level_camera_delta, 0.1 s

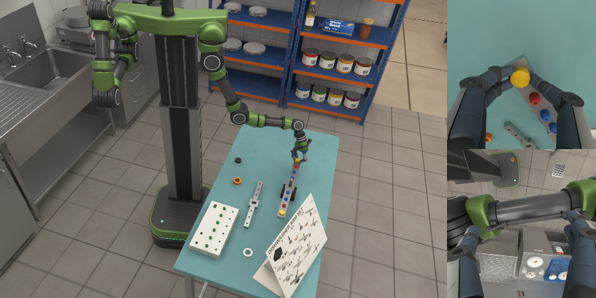R -467 792 1486, 0 100 0, -9 0 -100, 126, tips 0 -75 146, 12 74 147, -12 74 147. L 499 1504 1556, -1 100 2, 57 2 -82, 20, tips 0 19 144, 12 -18 146, -12 -18 146. Base. Camera 2451, 2 68 74, 100 -3 0

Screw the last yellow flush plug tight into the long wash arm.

R500500500500500500500 L501499499498576500485t500484494i500514495m500514496 B500500500
